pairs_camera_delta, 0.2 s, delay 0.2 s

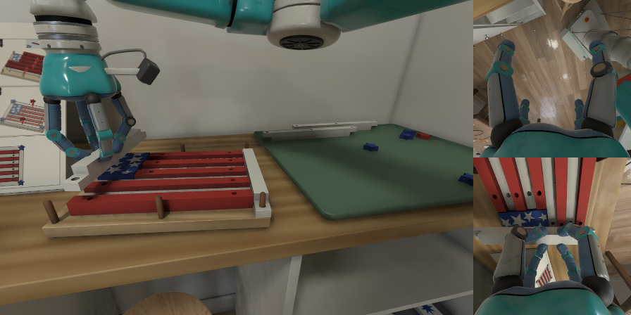R -197 -12 311, -1 91 42, -71 29 -64, 25, tips 0 -19 122, 19 0 122, 0 20 122, -20 0 123. L -353 17 -40, 0 91 41, 79 -25 56, 126, tips 0 73 123, 73 0 123, 0 -73 123, -73 0 123. Base. Head -38 24. Camera 202, 0 -91 -41

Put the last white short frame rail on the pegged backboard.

R: position x=-31 y=+10 z=-16 rotation rx=-0.2 ry=-3.9 rz=-1.7 grip=-15 thumb thumb_x=+0 thumb_y=+18 thumb_z=-10 index index_x=-24 index_y=+0 index_z=-14 middle middle_x=-2 middle_y=-26 middle_z=-15 ring ring_x=+27 ring_y=+0 ring_z=-17 | L: position x=+0 y=+0 z=+0 | base forward=+0 left=+0 turn_left=+0.0
